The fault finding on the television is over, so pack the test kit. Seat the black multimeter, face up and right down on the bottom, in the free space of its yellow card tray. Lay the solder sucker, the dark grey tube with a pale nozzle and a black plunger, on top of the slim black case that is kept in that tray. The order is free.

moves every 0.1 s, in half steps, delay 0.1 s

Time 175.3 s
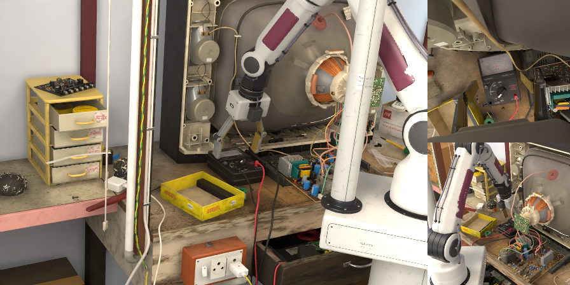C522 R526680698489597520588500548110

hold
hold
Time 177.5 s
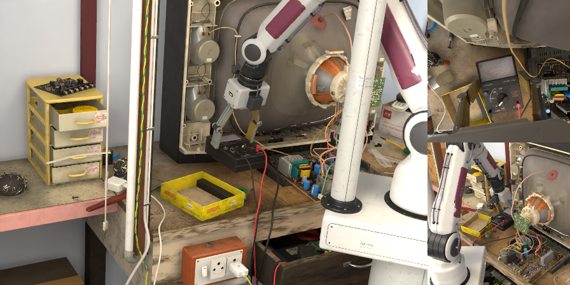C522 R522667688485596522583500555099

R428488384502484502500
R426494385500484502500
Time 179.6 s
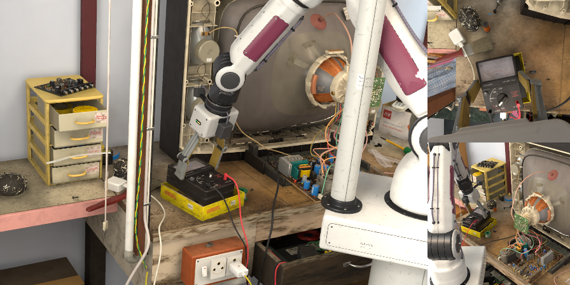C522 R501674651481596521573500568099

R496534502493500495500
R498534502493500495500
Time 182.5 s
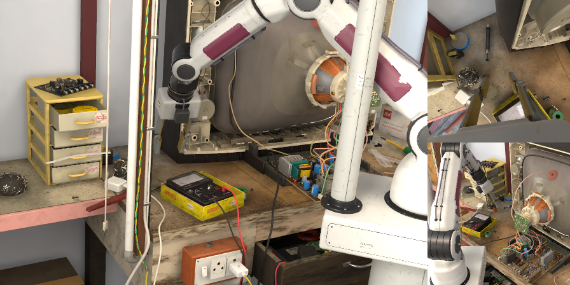C522 R480672684488592538596500529044

R434520609511526507500
R447530592509516505500
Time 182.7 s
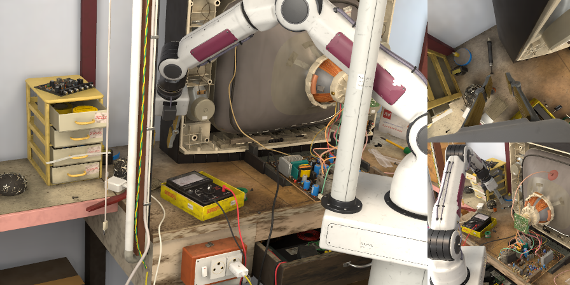C522 R474673693491590543598502518036

R460538568
R476534543
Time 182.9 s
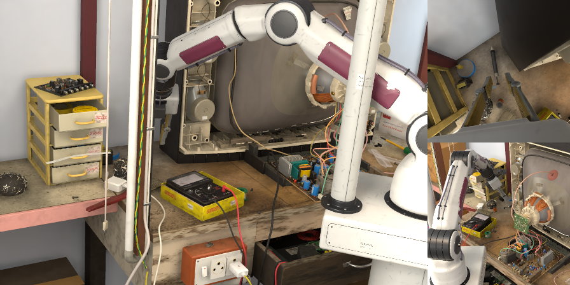C522 R469675702492589545599502512036

R488522521
hold
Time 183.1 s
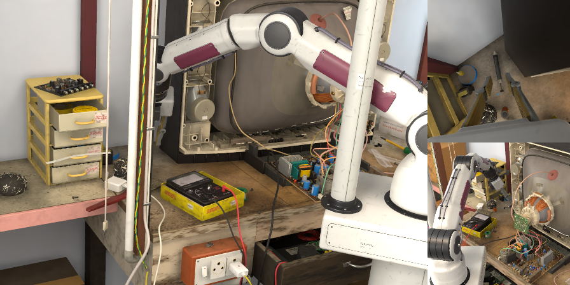C522 R467678706493589546599503511036

hold
hold
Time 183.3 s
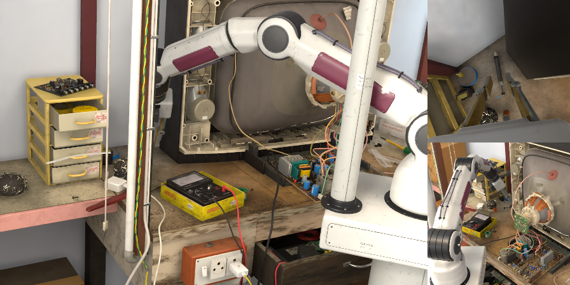C522 R466679707492588546599503511036

hold
R498516504500500500495
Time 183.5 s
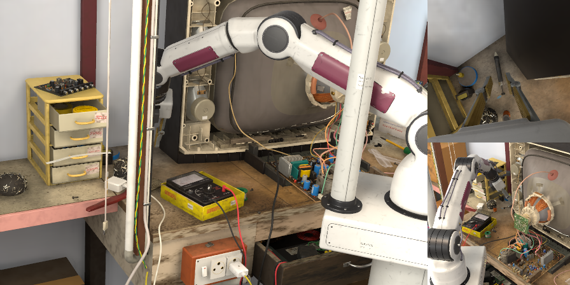C522 R466679707492588546599503511036

R499532508500500500494
R499544510
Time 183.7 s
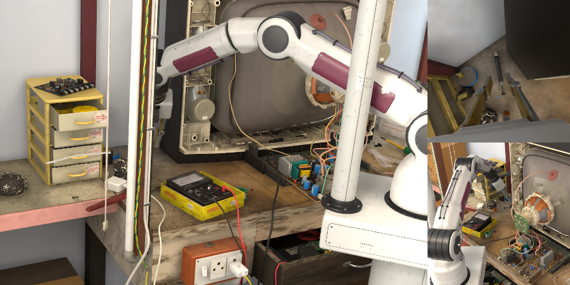C522 R466680707492588546599503511036

R499546510
R499544510
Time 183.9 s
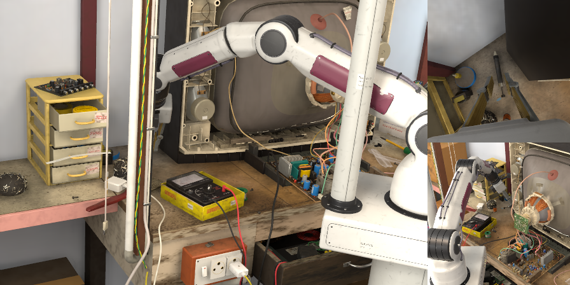C522 R466684708492588546599503511030

R497538510
R499526506
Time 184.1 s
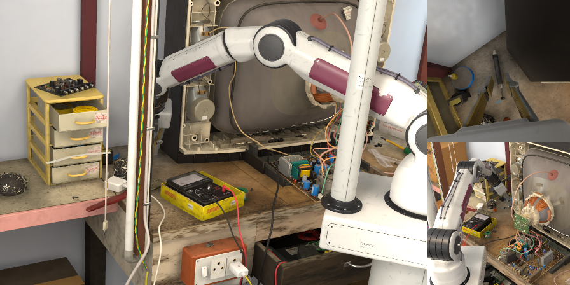C522 R466687709492588546599503511030

hold
hold
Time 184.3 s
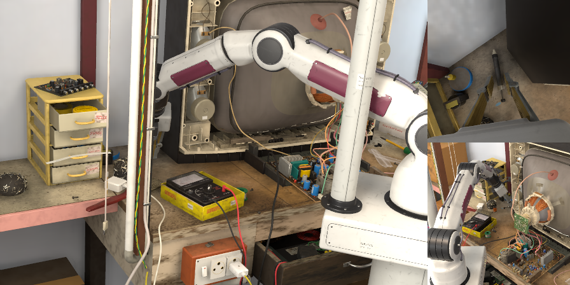C522 R466689710492588546599503511030

R500502500500498500470
hold
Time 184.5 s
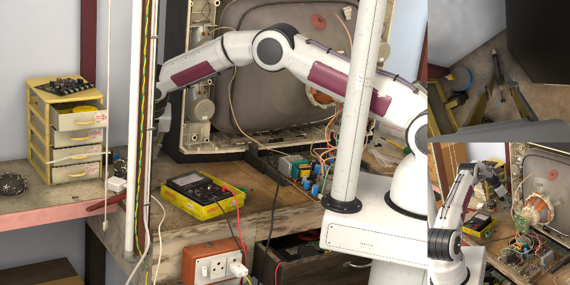C522 R466690710492588546599503511030

hold
hold
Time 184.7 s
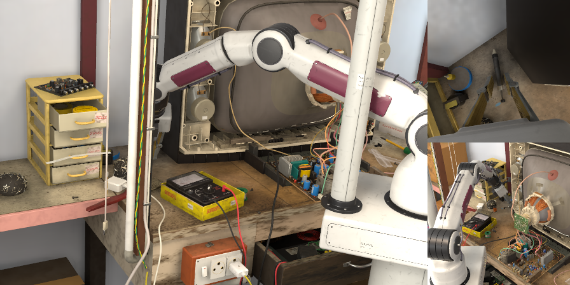C522 R466690710492588546599503512026

hold
hold
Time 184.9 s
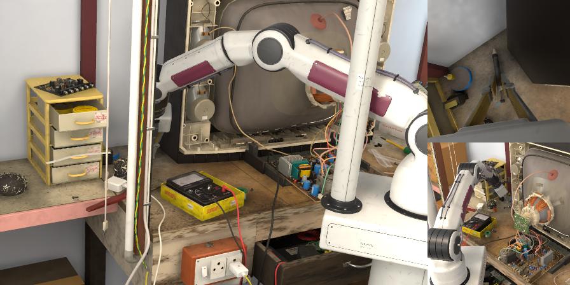C522 R466690710492588546599503512014

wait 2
R500480500500500504500
R500456500503500506500
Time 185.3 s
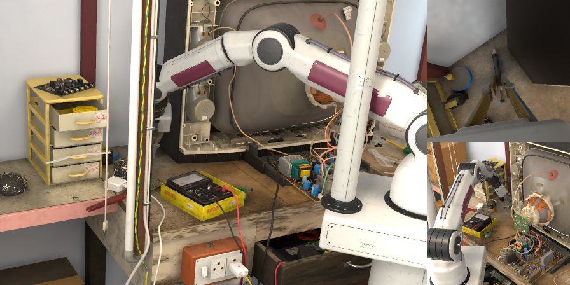C522 R466690710491588546599503512014

R500422500503494506500
R504404496500488504500
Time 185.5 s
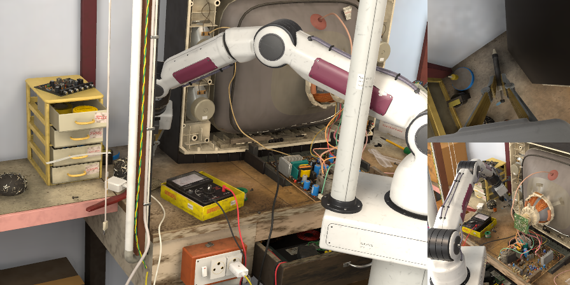C522 R466686710490588547599505512014

R522410476496482500500
R546430453494478497500
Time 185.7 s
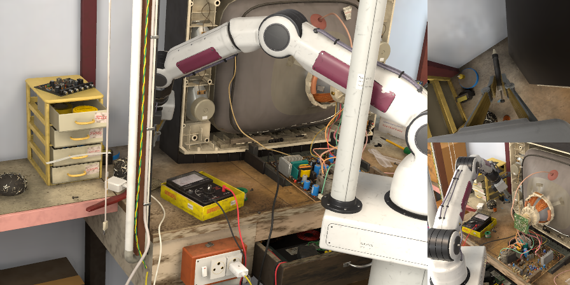C522 R466678709487587547599506516014

R568456431491474495500
R580476416489472493500
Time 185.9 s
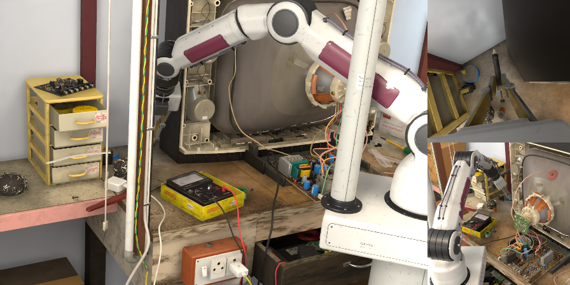C522 R470673705485588545597506522014

R589488407489470493500
R595496402487470491500
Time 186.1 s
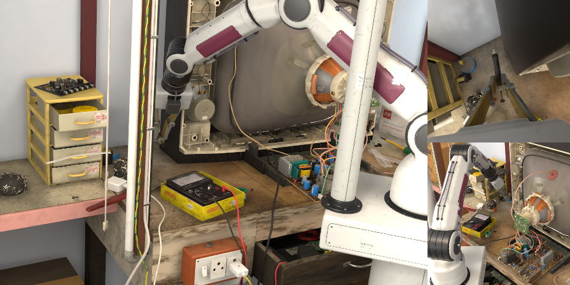C522 R476671699482589541595505530014

R599498400487468491500
R599498398487468491500
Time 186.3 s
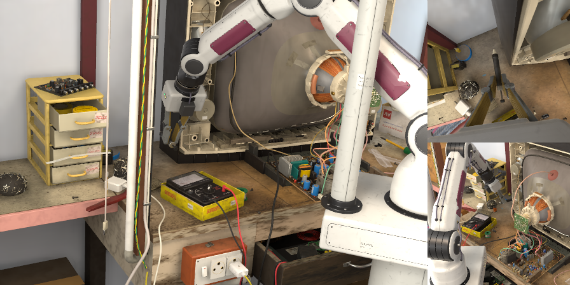C522 R484670691481591537593504538014

R599498398489468491500
R599498398489468491500
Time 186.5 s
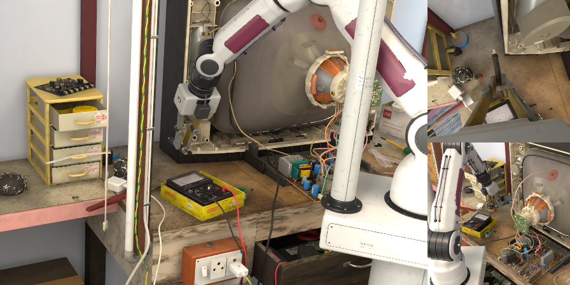C522 R492670683479592532589504546014

R599498400489468491500
R597498402487468491500
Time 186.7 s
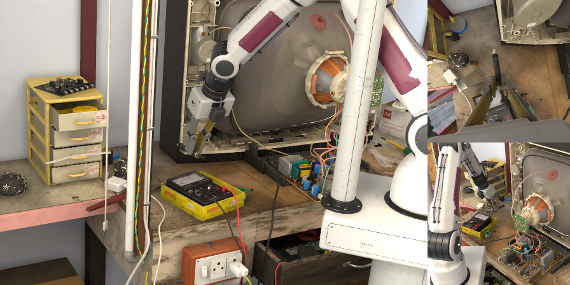C522 R500670675479593528584503554014

R588500409489472493500
R575504422491478495500
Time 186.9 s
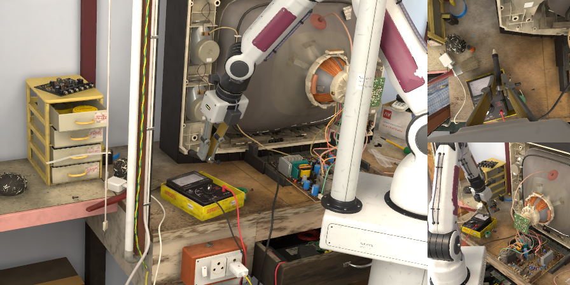C522 R508670667478595524579503561014

R556514440493486495500
R537526462
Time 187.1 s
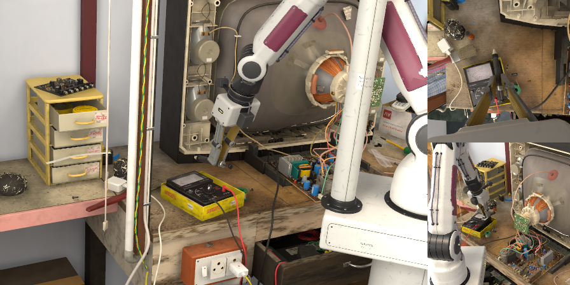C522 R514670661478595520575503566014

R518530480
R509522491
